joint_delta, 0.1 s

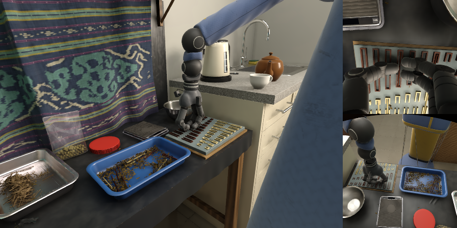R joints 111 30 -125 113 -59 4 -115, 709 -130 32, 6 2 -100, 26 -96 0, 4, tips 0 -14 159, 15 12 160, -15 12 161. Torso joints 566. Base. Camera 49 311 385, 83 -45 -34, -49 -87 -4

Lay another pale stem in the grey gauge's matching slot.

R503500502502498503499501t500500500i500500500m500500500 B500500500
